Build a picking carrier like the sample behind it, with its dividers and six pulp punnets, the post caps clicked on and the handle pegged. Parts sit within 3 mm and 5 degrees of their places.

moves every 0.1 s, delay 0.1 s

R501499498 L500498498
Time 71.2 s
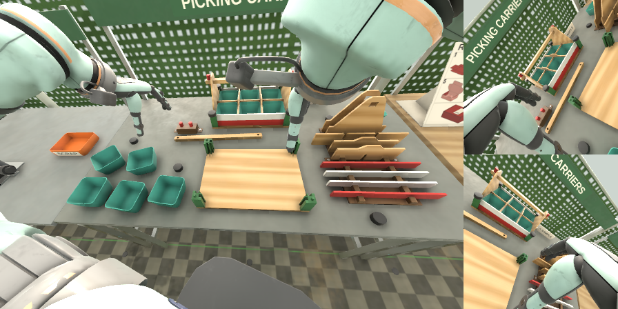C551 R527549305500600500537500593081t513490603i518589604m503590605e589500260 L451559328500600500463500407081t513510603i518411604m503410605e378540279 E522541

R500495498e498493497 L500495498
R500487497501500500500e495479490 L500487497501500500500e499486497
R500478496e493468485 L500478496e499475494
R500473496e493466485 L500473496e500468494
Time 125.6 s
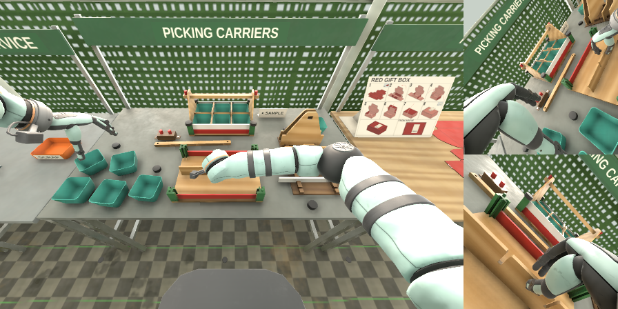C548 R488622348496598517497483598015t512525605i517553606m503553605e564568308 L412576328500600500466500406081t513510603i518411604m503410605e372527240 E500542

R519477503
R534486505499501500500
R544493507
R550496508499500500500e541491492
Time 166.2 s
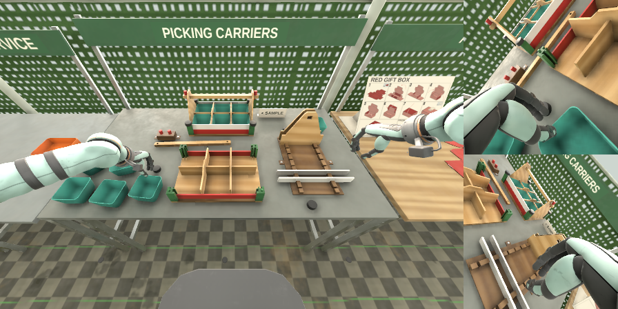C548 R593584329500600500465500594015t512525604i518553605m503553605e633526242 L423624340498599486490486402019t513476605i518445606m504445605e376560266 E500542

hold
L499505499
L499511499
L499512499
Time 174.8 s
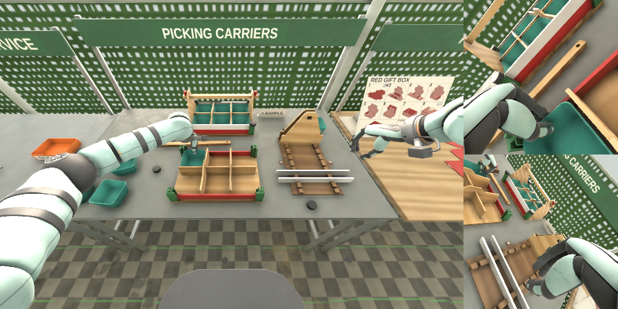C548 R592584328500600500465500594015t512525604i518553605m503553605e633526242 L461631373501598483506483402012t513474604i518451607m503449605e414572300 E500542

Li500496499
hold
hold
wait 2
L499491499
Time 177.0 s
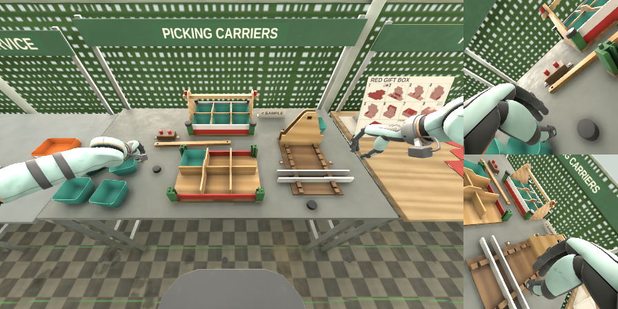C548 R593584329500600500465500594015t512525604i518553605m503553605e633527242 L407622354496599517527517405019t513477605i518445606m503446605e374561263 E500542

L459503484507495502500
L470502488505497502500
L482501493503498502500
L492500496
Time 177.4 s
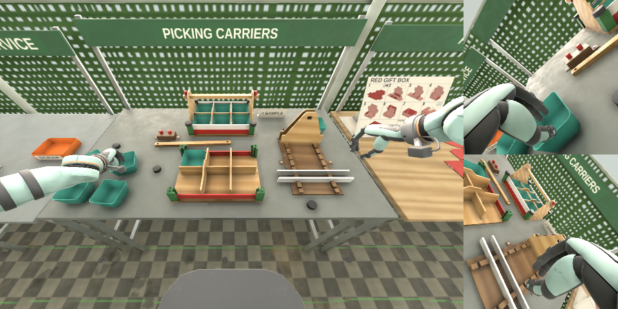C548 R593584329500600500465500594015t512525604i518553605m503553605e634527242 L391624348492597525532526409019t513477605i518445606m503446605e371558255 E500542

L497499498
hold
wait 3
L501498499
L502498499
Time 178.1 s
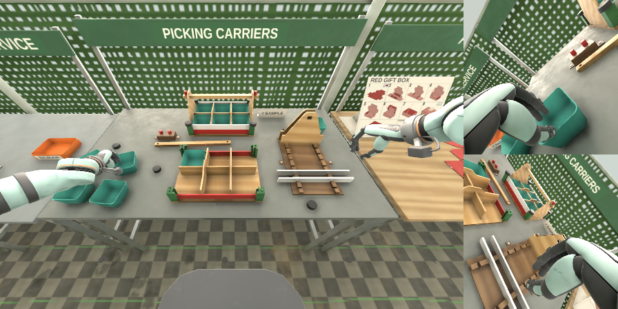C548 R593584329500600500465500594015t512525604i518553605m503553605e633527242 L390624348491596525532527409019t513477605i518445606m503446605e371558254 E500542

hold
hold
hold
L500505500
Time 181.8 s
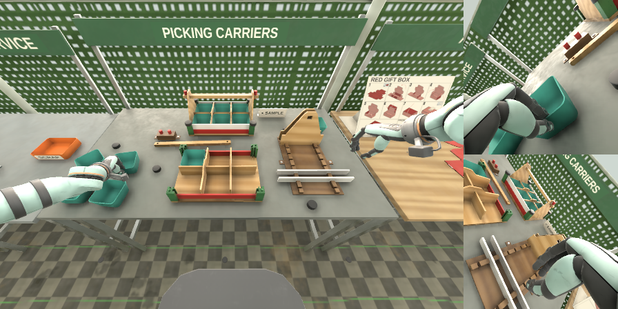C548 R593584329500600500465500594015t512525604i518553605m503553605e633526242 L390633348491596526532528409000t512469605i518458605m504454605e372563255 E500542

L500483499
L500477499
L501472499
L501466499
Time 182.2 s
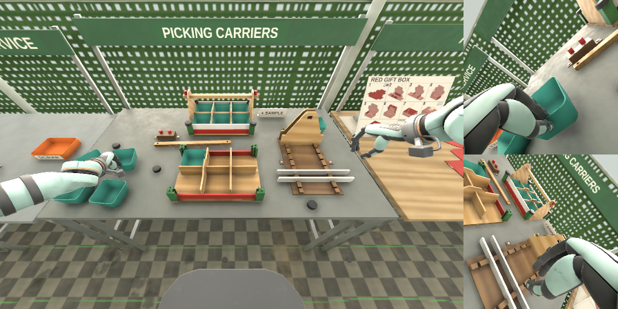C548 R593584328500600500465500594015t512525604i518553605m503553605e633526242 L390623348491596526532528409000t512469605i518458605m504454605e371557254 E500542

L504463498
L517471496500501500500
L530483494501503500500
L541490492501503500500
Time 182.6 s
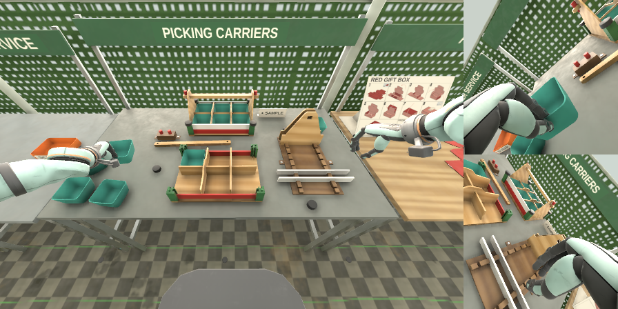C548 R593584329500600500465500594015t512525604i518553605m503553605e633526242 L398612346491596527530528409000t512469605i518458606m504454605e370551254 E500542

L547494490501503500500e505511514
L550496489501504500500e507515517
L551496489501504500500e508518519
L550496489501504500500
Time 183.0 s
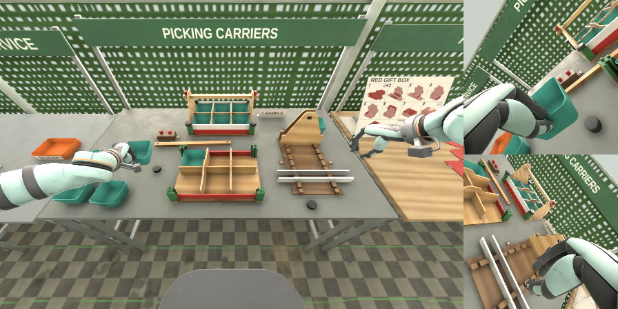C548 R593584329500600500465500594015t512525604i518553605m503553605e633527242 L419610342492595529526530408000t512468605i518457606m504454605e373558261 E500542

L550496489501504500500
L550496490501504500500
L550496490501504500500
L550496489501504500500e527525529
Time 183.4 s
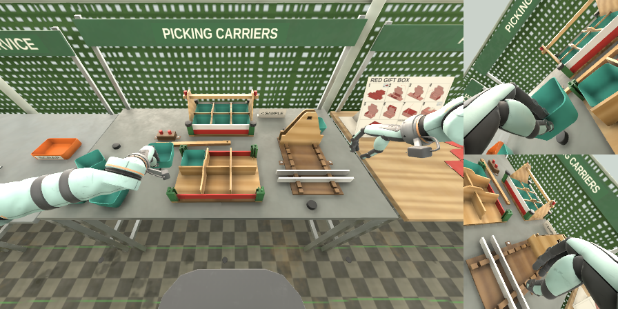C548 R593584329500600500465500594015t512525604i518553605m503553605e633527242 L442609338493595531520531407000t512468605i518457606m504454605e381570272 E500542

L550495489501504500500e531524530
L550495489501504500500e536526528
L549496489501504500500e540526526
L549496489501504500500e543524523
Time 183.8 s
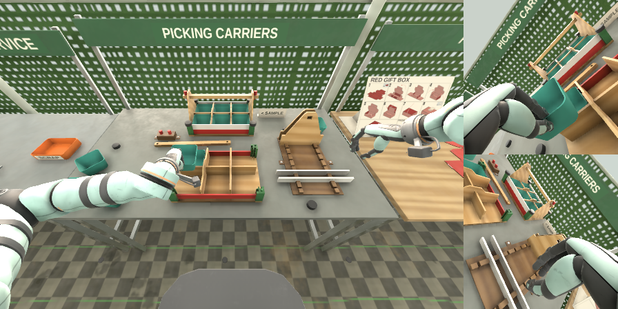C548 R593584329500600500465500594015t512525604i518553605m503553605e633526242 L465607334495595532514533407000t512468605i518457606m504454605e397581285 E500542

L549496489501504500500e546523520
L549495489501504500500e548520517
L549496489501504500500e550519513
L549495489502504500500e550516509
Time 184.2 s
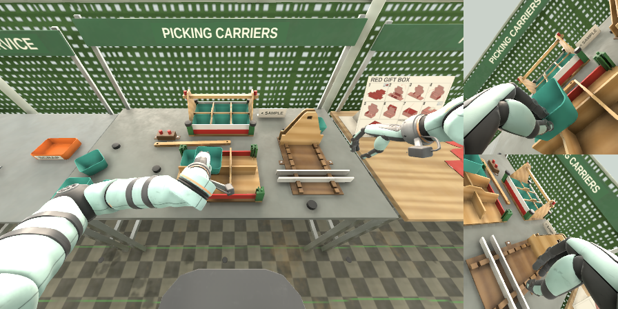C548 R592584328500600500465500594015t512525604i518553605m503553605e633526242 L487606330496594533509534406000t512468605i518457606m504454605e418591292 E500542

L549495489502504500500e549511507
L547496489501504499500e546506505
L543499490501503499500e541502504
L530507492501503500500e526498504
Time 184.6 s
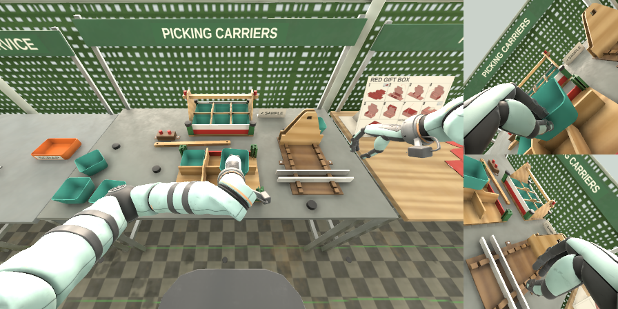C548 R592584329500600500465500594015t512525604i518553605m503553605e633527242 L508605326498594535504535407000t513468605i518457606m504454605e439596294 E500542

L517517495e510496503
L506519498e501496503
L500516499e497496502
L498508498
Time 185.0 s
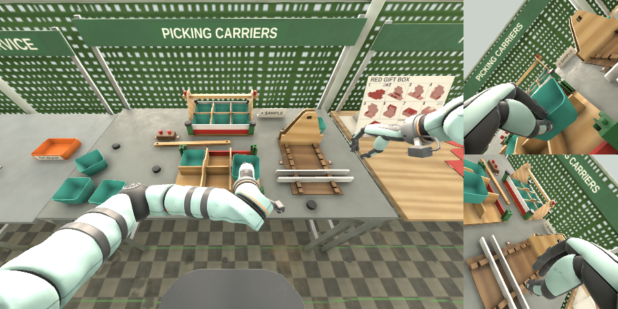C548 R592584329500600500465500594015t512525604i518553605m503553605e633527242 L513614325498593536502536407000t513468605i518457606m504454605e441595295 E500542

L499501498
hold
hold
hold
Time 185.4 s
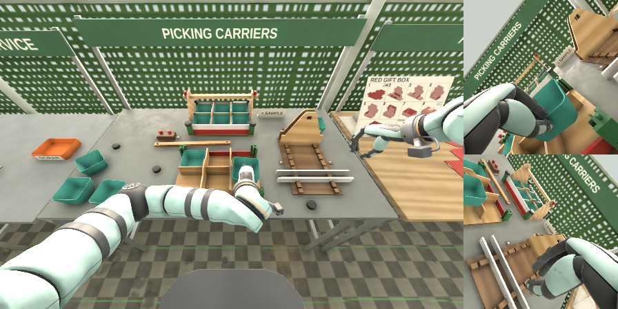C548 R592584329500600500465500594015t512525604i518553605m503553605e633527242 L513614325499593536502536407000t513468605i518457606m504454605e441595295 E500542

hold
L498498499
L497498499
hold
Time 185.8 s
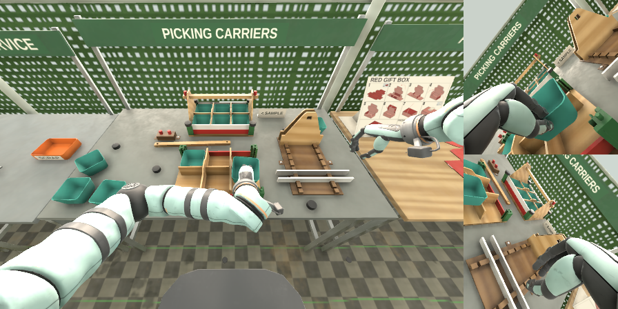C548 R592584329500600500465500594015t512525604i518553605m503553605e633527242 L513614325499593536502536407000t513468605i518457606m504454605e441595295 E500542

hold
hold
L499504499499499499500
L499510499498497498500
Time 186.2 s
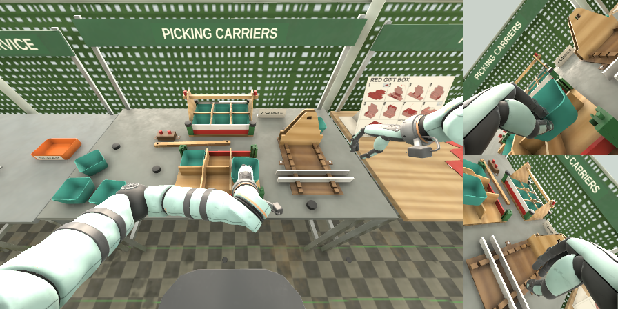C548 R592584329500600500465500594015t512525604i518553605m503553605e633527242 L513615325499594535503535406000t513468605i518457606m504454605e441595295 E500542

L499515500498496497500
L500518500498496496500e500502499
L500520499e499500500
L499519499e498500500
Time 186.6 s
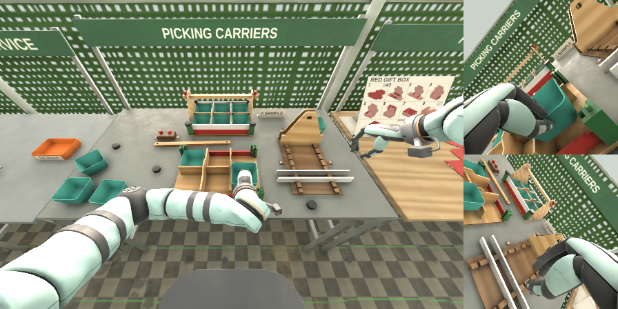C548 R592584329500600500465500594015t512525604i518553605m503553605e633527242 L513624325501595532509532406000t513468605i518457606m504454605e440597294 E500542

L498516499e499499500
L499513499e500499501
L499508499
L499504498
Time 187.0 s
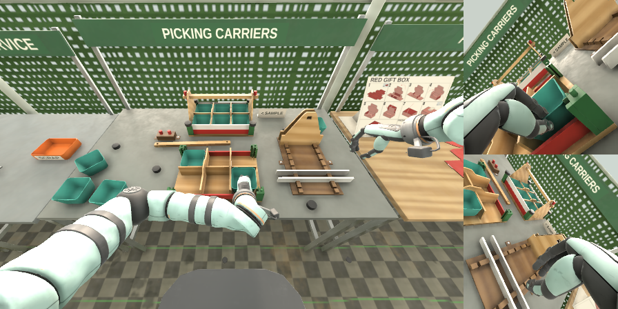C548 R592584329500600500465500594015t512525604i518553605m503553605e633527242 L513630325501595532509532406000t513468605i518457606m504454605e440597293 E500542

L499501499
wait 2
Lt501497499i500501500m500501500
Lt499500500i500499500m500501500
Lt500501500m500499500
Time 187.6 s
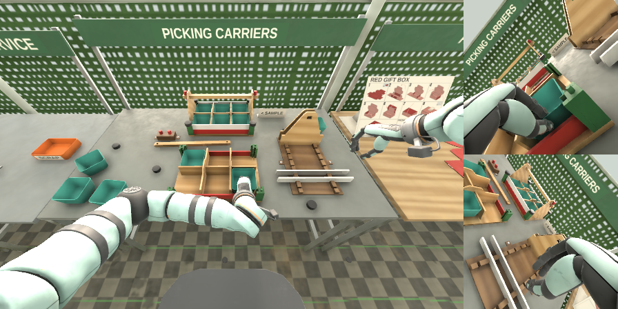C548 R592584329500600500465500594015t512525604i518553605m503553605e633527242 L513631325501595532509532406000t513468605i518456606m504454605e440597293 E500542

Lt500502500i500499500m500498500
Lt500503500i500498501m500497500
Lt500503500i500497500m500497500
Lt500508500i499487500m500492500
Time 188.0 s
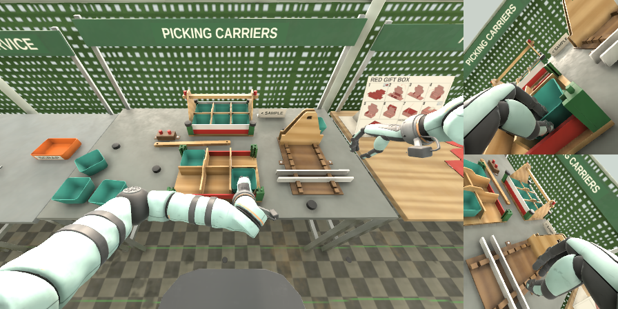C548 R592584329500600500465500594015t512525604i518553605m503553605e633527242 L513631325501595532509532406005t512470605i518454607m504452605e440597293 E500542

Li500488500m500494500
Lt500507500i500493499
Lt500507500i500500499
hold
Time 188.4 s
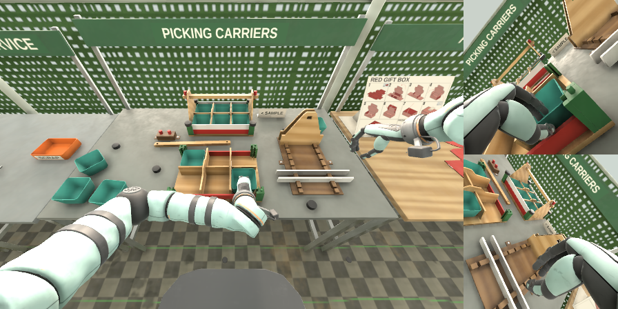C548 R592584329500600500465500594015t512525604i518553605m503553605e633526242 L513631325501595532509532406017t513474604i518444606m504446605e440597293 E500542

Lt500506500
hold
Lt500505501
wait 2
L499492499t500504502
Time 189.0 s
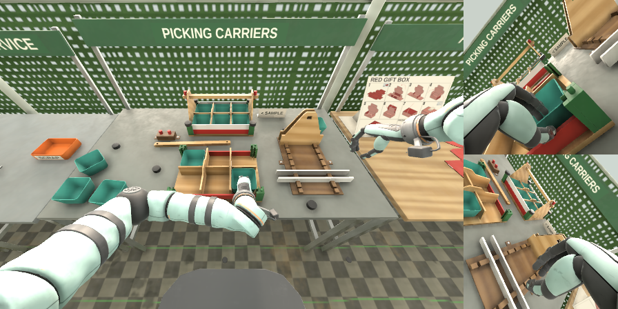C548 R592584329500600500465500594015t512525604i518553605m503553605e633527242 L513631325501595532509532406019t513477604i517445605m504445605e440597293 E500542

L499484499
L499475499t500498500e502498501
L496470499500500500500t500496499e501497502
L486475500498500500500t500496499e490497502
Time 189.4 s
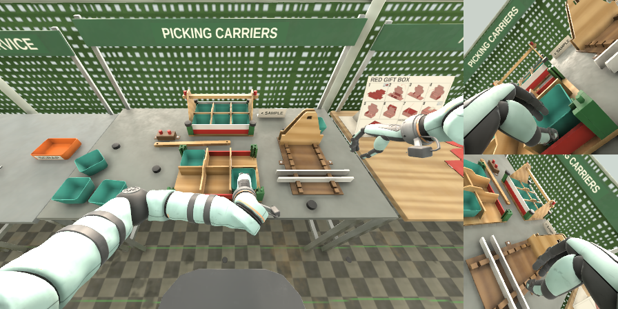C548 R592584329500600500465500594015t512525604i518553605m503553605e633527242 L513623325501595532509532406022t513480605i517445605m504445605e440596294 E500542

L474485502497501500500e476495501
L461494503496501500500e461490501
L452499504495501500500t500499500e450485499
L449501504495502500500e446481495
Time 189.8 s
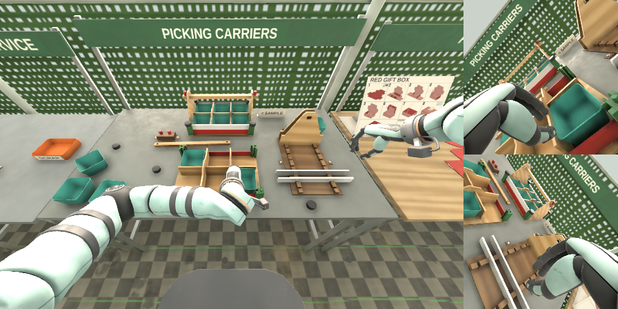C548 R592584329500600500465500594015t512525604i518553605m503553605e633527242 L499618326502596527508526404019t513477604i517445605m504445605e423592293 E500542

L448502504495502501500e446477491
L449502504494502501500e447475487
L449502504494502501500e450473482
L449502504494502501500e452472477
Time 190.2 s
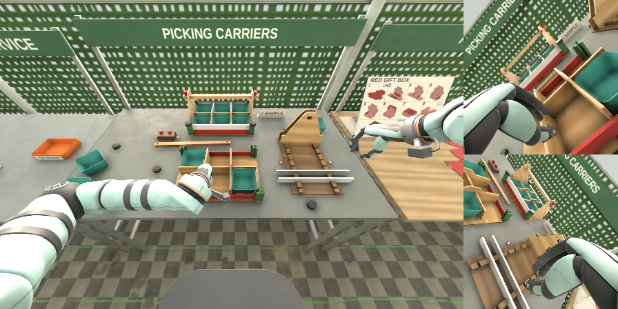C548 R592584329500600500465500594015t512525604i518553605m503553605e633526242 L477619328502598519504519402018t513476604i517445605m504445605e400581287 E500542

L449501504494502500500e456470474
L449501504494502500500e461470472
L448502504494502501500e466470470
L449502505495502501500e472469470
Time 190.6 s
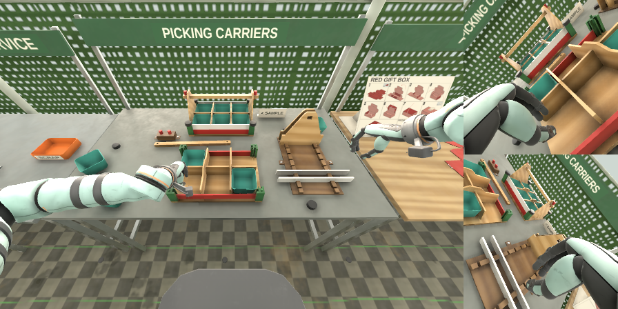C548 R593584328500600500465500594015t512525604i518553605m503553605e633526242 L454620329502600510500510400018t513476604i517445605m504445605e382568274 E500542

L450502504495502501500
L449502504494502500500
L449502504494502500500
L450501504495502501500
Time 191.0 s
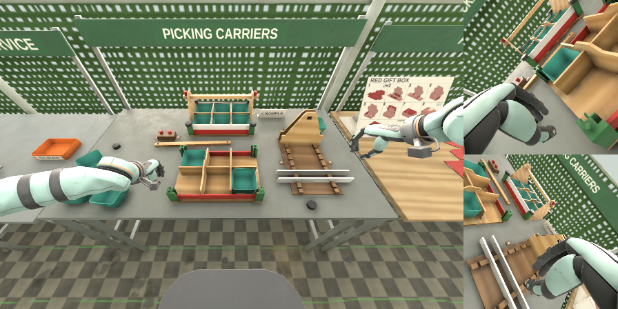C548 R593584329500600500465500594015t512525604i518553605m503553605e633527242 L431622331501600501497501400018t513476604i517445605m504445605e373555262 E500542

L450502504495502501500
L450502504495502501500
L450502504495502501500
L451502504495502501500
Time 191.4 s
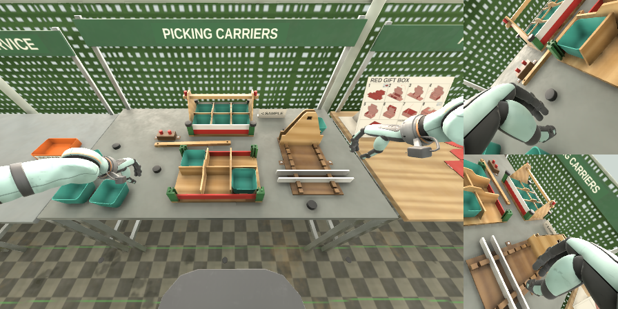C548 R593584329500600500465500594015t512525604i518553605m503553605e633527242 L409623333500600493494493400018t513476604i517445605m504445605e371547255 E500542

L455501504495502502500
L466500503496502502500
L479500501
L491499499499501501500
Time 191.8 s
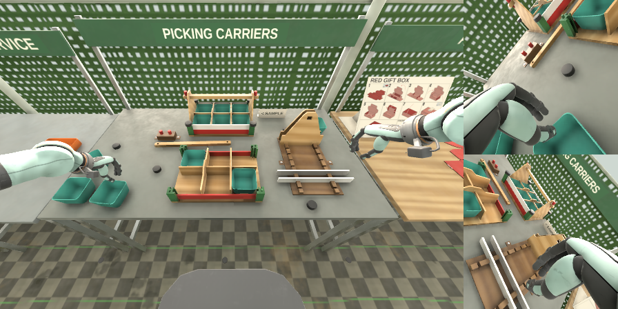C548 R593584329500600500465500594015t512525604i518553605m503553605e634527242 L391624335499599486491486401018t513476604i517445605m504445605e371546254 E500542

L498499499
hold
hold
L500498499
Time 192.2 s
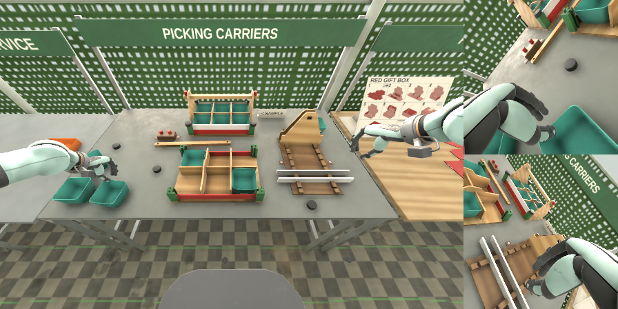C548 R593584329500600500465500594015t512525604i518553605m503553605e633527242 L390625335498599486491486402018t513476604i517445605m504445605e371546254 E500542

hold
L500501499
L501507499
L501511499
L501512499
